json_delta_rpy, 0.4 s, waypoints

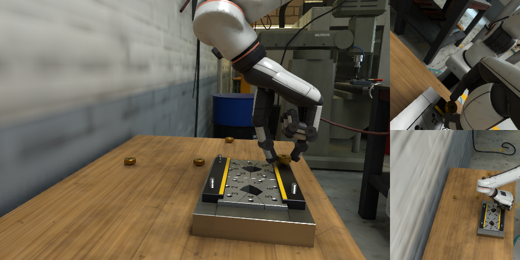R 438 12 76, -2 -1 -100, -97 -25 3, 14, tips 23 42 176, 25 92 178, 9 63 99, -14 58 89, -30 58 80. Base. Camera 520 618 243, 16 -97 -20, -99 -16 1

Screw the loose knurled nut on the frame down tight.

{"arm": {"position": {"x": 0.0, "y": 0.2, "z": 0.1}, "grip": 0.00, "thumb": {"thumb_x": -15.3, "thumb_y": 13.2, "thumb_z": 0.2}, "index": {"index_x": 14.5, "index_y": -12.2, "index_z": 0.2}, "middle": {"middle_x": 0.0, "middle_y": -0.1, "middle_z": 0.0}, "ring": {"ring_x": -0.1, "ring_y": 0.0, "ring_z": 0.2}, "little": {"little_x": 0.5, "little_y": 0.0, "little_z": 0.0}}}
